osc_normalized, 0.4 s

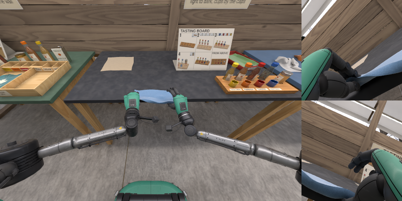R 568 -107 33, 84 32 -44, 47 -1 88, 62, tips 15 8 125, 23 85 126, 6 85 126, -10 40 66, -22 39 60. L 565 86 28, 75 11 -65, -65 -4 -76, 0, tips 15 -38 126, 24 -51 126, 6 -50 125, -10 -43 56, -22 -42 51. Base. Head 0 38. Camera 153 0 448, 68 0 -73, 0 -100 0

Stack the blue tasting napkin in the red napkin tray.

[-0.008, -0.001, -0.025, 0.000, 0.000, 0.000, -0.04, 0.001, 0.016, 0.000, 0.000, -0.033, 0.000, 0.000, -0.034, 0.000, 0.000, 0.000, 0.000, 0.000, 0.000, 0.000, 0.000, 0.000, 0.000, 0.000, 0.000, 0.000, 1.00, 0.000, 0.000, 0.000, 0.000, 0.000, 0.000, 0.000, 0.000, 0.000, 0.000, 0.000, 0.000, 0.000, 0.000, 0.000, 0.000, 0.000, 0.000, 0.000, 0.000]
